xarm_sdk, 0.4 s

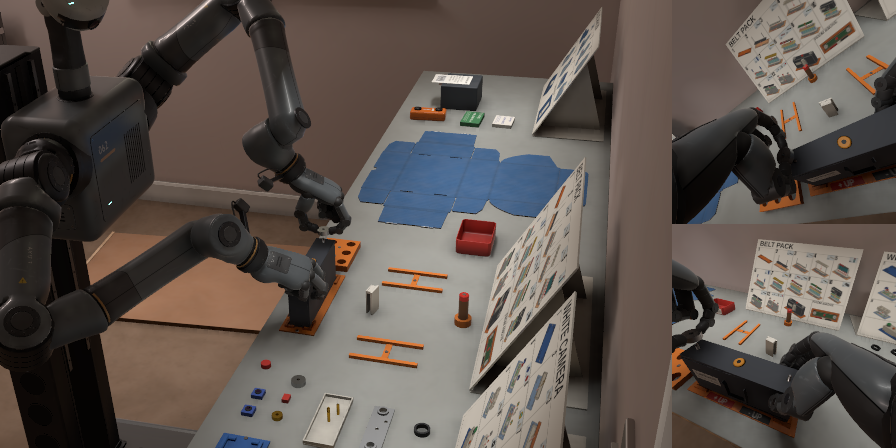R 511 -93 920, 2 50 -86, 100 -2 1, 34, tips 17 20 124, 26 71 125, 6 71 124, -14 43 56. L 515 61 955, -1 6 -100, -98 -22 -1, 9, tips 17 -28 108, 25 -63 109, 6 -45 63, -14 -43 57. Base. Camera 929 -1412 1789, -23 85 -47, 97 24 -3
right.set_servo_cartesian([510.6, -93.1, 920.2, 179.6, -30.3, 88.9])
right.set_gripper_position(300)
right.move_thumb(16.7, 20.4, 123.6)
right.move_index(25.7, 70.7, 124.6)
right.move_middle(5.6, 70.8, 124.4)
right.move_ring(-13.5, 42.7, 56.5)
left.set_servo_cartesian([514.7, 61.0, 955.3, -179.6, 3.5, -77.4])
left.set_gripper_position(83)
left.move_thumb(17.4, -27.9, 107.7)
left.move_index(25.4, -62.5, 108.9)
left.move_middle(5.6, -45.0, 63.2)
left.move_ring(-13.6, -43.0, 56.5)
base.move(0.0, 0.0, 0.0)

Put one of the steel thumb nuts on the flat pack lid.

right.set_servo_cartesian([510.6, -93.3, 918.0, 179.8, -30.3, 88.7])
right.set_gripper_position(171)
right.move_thumb(20.5, 53.2, 113.5)
right.move_index(24.7, 54.2, 120.4)
right.move_middle(5.6, 55.4, 119.2)
right.move_ring(-13.4, 42.4, 56.8)
left.set_servo_cartesian([514.4, 60.9, 937.6, -179.6, 4.2, -77.5])
left.set_gripper_position(0)
left.move_thumb(18.0, -32.8, 105.6)
left.move_index(25.4, -57.7, 106.8)
left.move_middle(5.6, -45.1, 63.9)
left.move_ring(-13.5, -43.1, 56.6)
base.move(0.1, 0.0, 0.0)
